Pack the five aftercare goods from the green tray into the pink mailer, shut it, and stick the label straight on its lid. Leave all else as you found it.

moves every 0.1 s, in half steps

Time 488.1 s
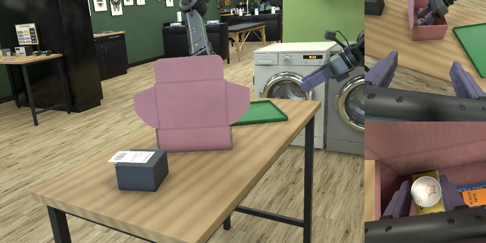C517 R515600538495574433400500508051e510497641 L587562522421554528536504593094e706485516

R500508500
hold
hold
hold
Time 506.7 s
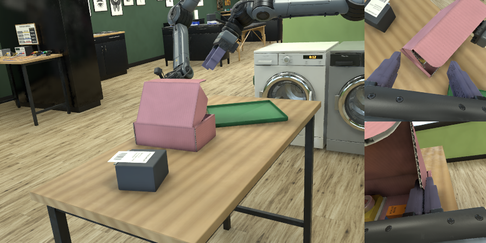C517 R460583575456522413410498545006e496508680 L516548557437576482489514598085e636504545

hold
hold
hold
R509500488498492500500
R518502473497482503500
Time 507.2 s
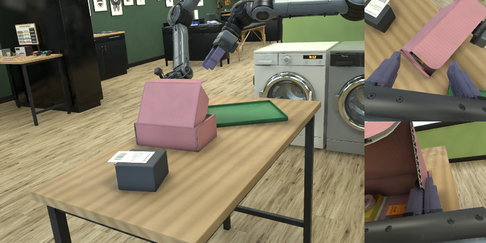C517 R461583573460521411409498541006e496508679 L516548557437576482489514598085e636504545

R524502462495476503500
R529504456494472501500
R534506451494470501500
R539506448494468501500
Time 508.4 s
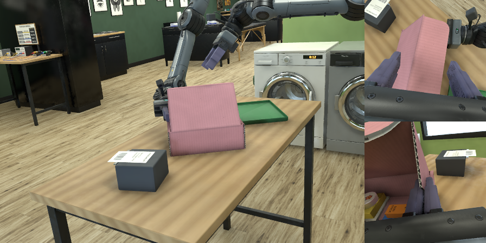C517 R482586545515508401401497485006e508514644 L516548557437576482489514598085e636504545

hold
hold
L503528487500504500500e508502500
L504556474500508500500
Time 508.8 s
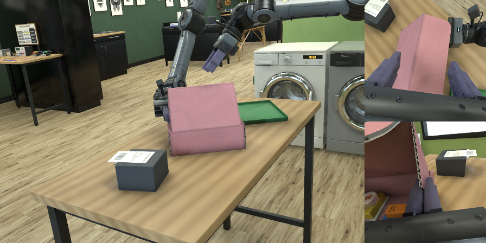C517 R482587545515508401401497485006e508514644 L516552555437576483491514599085e637505545

L505560478498506499500
L501550485
L499546488494502501500
L502544483492500500500
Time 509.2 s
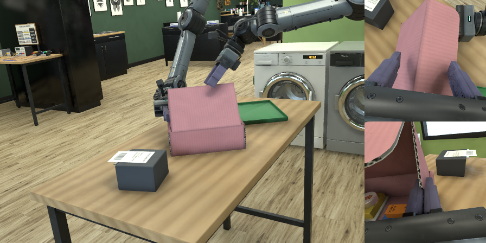C517 R482587545515508401401497485006e508514644 L516563551437575482493518598085e637504545

L505546476
L504546474500500500467
L504532481
L502516489
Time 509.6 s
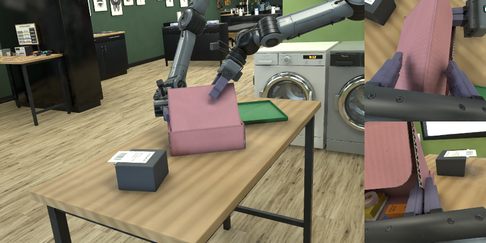C517 R482587545514508401401497486006e508514644 L517571547437575482493518598071e637504545

hold
hold
L501502504
hold
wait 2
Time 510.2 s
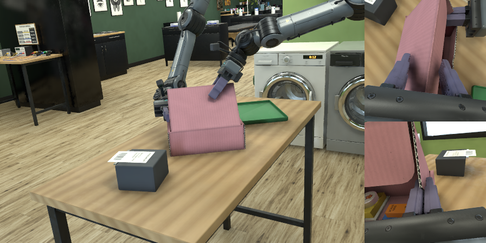C517 R481587545514508401401497485006e508514644 L517571547437575481493518598053e637504545

R500500500502500500512
hold
hold
hold
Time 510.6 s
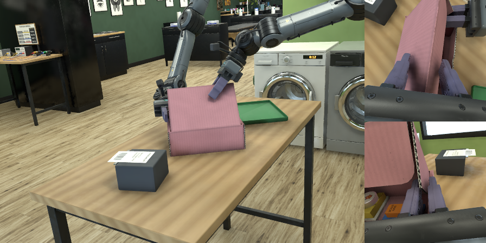C517 R481587545514509401401497486018e507514645 L517571547437575481493518598053e637504545

hold
hold
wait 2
R497498523
R491494551 L500504502500500498503
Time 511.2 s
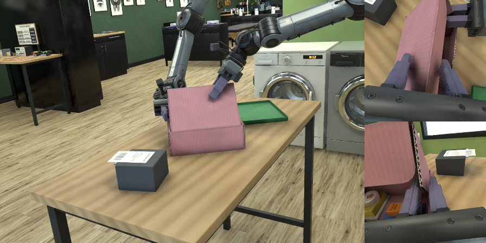C517 R481586548514509401401497485018e506514647 L517571547437575481493519598053e637504545

R478492583500500500500 L499506504496500499500
R464482593 L500512508490500500500
R439464580 L499520515479500499500
R422452555 L498528519470500497500
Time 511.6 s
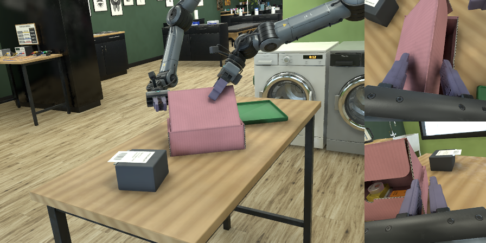C517 R470580566514509401401497486018e495509664 L517575549437573472493530595057e635504545

R446466525 L498532519467500498497
L498534517465500498500
R504500499 L499536515465500498500
L501532512469500497508
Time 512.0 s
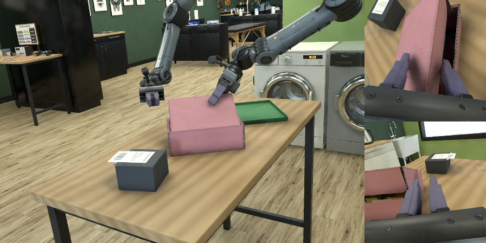C517 R466577568514509401401498485018e491506667 L516582553438564454494554584055e626504549

L501518506481500498500
hold
hold
hold
hold
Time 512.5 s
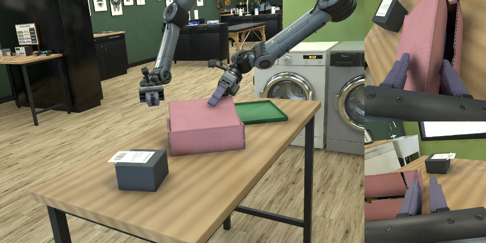C517 R466577568514509401401498485018e491506667 L516583553439562451494559581056e622504551

R500500500
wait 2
L499498506518500500520
L499496515539502501500
L499494523548502503500
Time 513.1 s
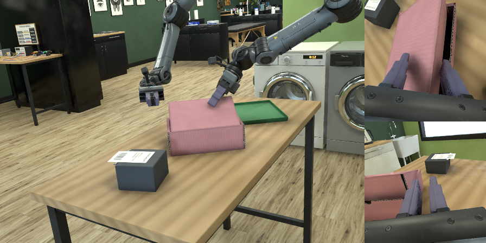C517 R466577568514509401401497485018e491506667 L516583554438568460494547588057e627505550

L498496527548502503500
L496500519542502503500
L499506513535500502500
L499518513527500500500
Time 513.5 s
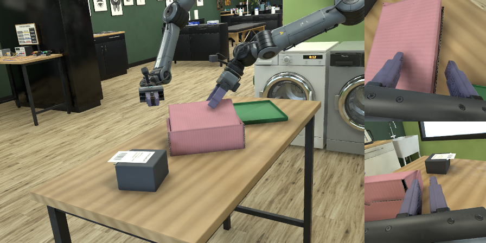C517 R466577568514509401401497485018e491506667 L516583559436576485494515599076e634508550

L501528512518502500500
L500530510
L499526506
L499522504
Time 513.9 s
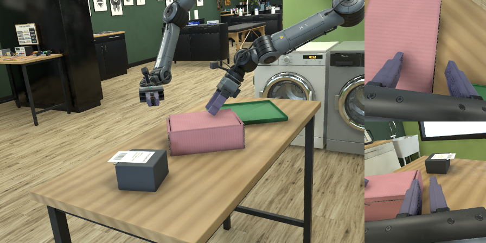C517 R466577568514509401401498485018e491506667 L516588560436576489495509599076e633509552

L500518502
L500512502
hold
hold
hold
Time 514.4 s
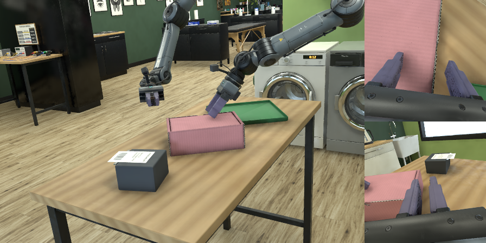C517 R466577568514509401401497485018e491506667 L516590560436576489495509599076e632510553

R459472485506510480515 L500460502
R417444468512520462500 L499420502502500500460
R398432460512524456500 L486406493502502501460
R403434461514524456500 L480416494503506503460
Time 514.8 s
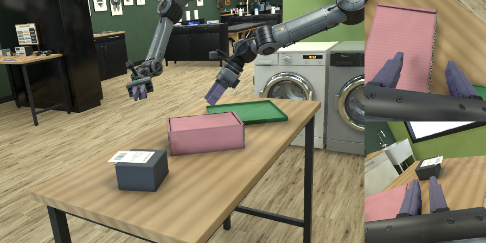C517 R451568562505513401402521498018e484499669 L515577560436576491495508600076e635507549

R408438466514524456500 L481424496503510503500
R404434465514524456500 L477426497505510503460e490484484
R404436465515524458500 L474428494505510503460e487484487
R405436465515524458500 L474430496505512503466
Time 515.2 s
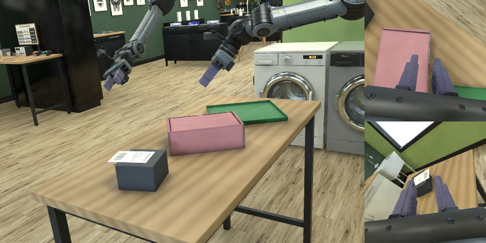C517 R430554554493524403416551519033e476489668 L511561559434575498502505600020e633503545

R408438466514524456500 L475428498505512503500
R412440467513522460500 L476430495505512503500
R448464481509514475500 L474430496503512505500
R484488493 L477430497503512505500
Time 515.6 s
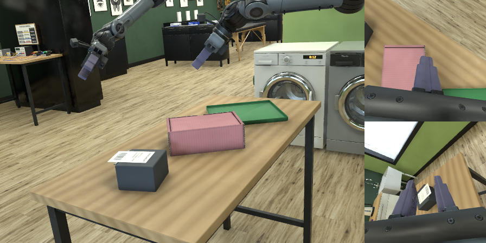C517 R413542547487535407437570535033e471481661 L505545558431572506511503599000e628498541

R502502501502500500500 L479432499505512503500
R500500500 L479434497505510503500
R498498499 L485458497502506501500
hold
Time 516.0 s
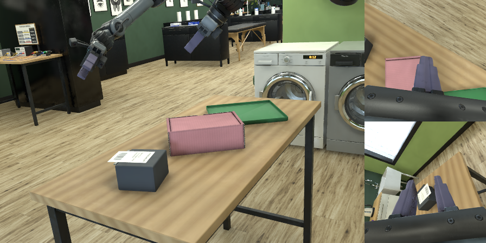C517 R413542547487536408438570536033e471481661 L501532558430571513518500598000e623492538

hold
hold
B500500501
L500500500 B500500510
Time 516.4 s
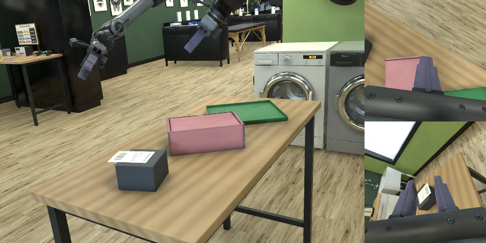C517 R414542547487536408438569536033e471481661 L501532558431571513519500598000e623492538

B500500527
B500500544
B500500555
B500500558
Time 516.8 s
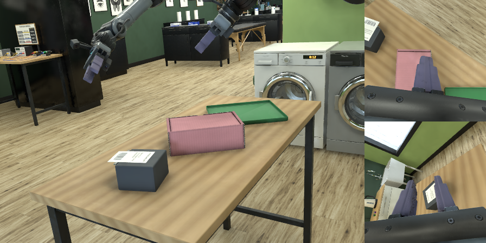C517 R426542525498536407434570528033e470481645 L512532546430571504507500600000e635492541

B500500555
B500500545
B500500530
hold
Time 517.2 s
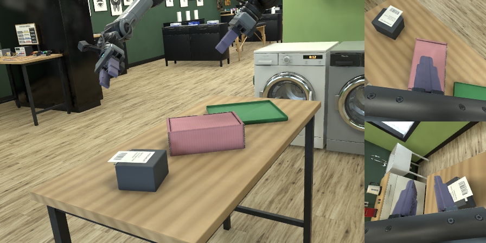C517 R444542501511536407431570518033e471481626 L526532534430571495493500600000e649492546

hold
hold
hold
hold
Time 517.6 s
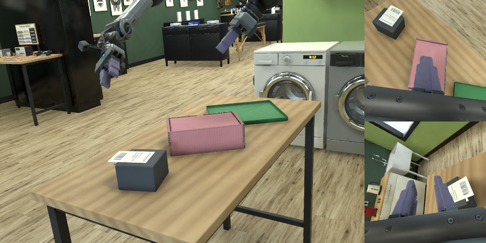C517 R444542502511536407430569519033e471481626 L526532535430571495493500600000e649492546

hold
hold
hold
R500506500e500506500 L500506500e500506500
R500518500e500518500 L500518500e500518500
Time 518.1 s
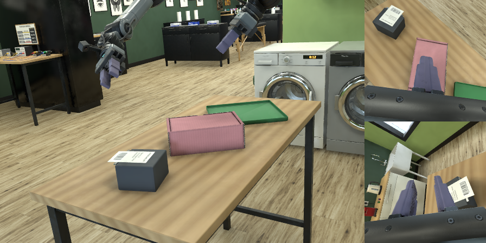C517 R444542502511536407430569518033e471481626 L526532534430571495493500600000e649492546

R500530500e500530500 L500530500e500530500
R500540500e500538500 L500538502e500538500
R500546500e501544498 L500546500e500544502
R500552500e505548497 L500552500e500546502
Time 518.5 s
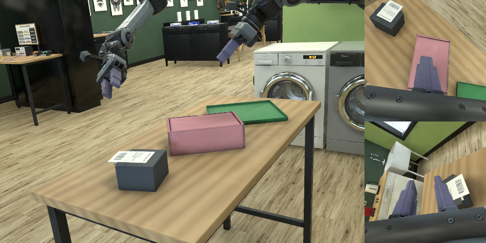C517 R444550502511536407430569518033e471489626 L526539535430571495493500600000e649500546

R500550500e503546497 L500550500e500544502
R500544500e500542500 L500544500e500542500
R500538500e499540502 L500540500e500542500
R500540500e500540502 L500540500e500542500
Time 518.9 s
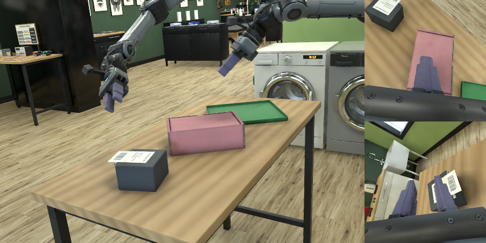C517 R444561502511536407430569518033e471499625 L526551534430571495493500600000e649510547

R500542500e500542500 L500542500e500542500
R500542500e500542500 L500542500e500542500
R500540500e500542500 L500540500e500540500
R500540500e500540500 L500540500e500540500
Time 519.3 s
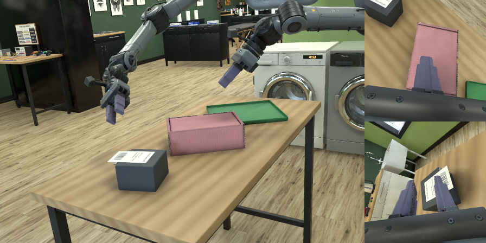C517 R444571502511536407430569518033e471508625 L526561535430571495493500600000e649519547

R500540500e500540500 L500540500e500540500
R500538500e498538500 L500538500e500540500
R500538500e499540502 L500538500e500540500
R500538500e500540500 L500540500e500540500
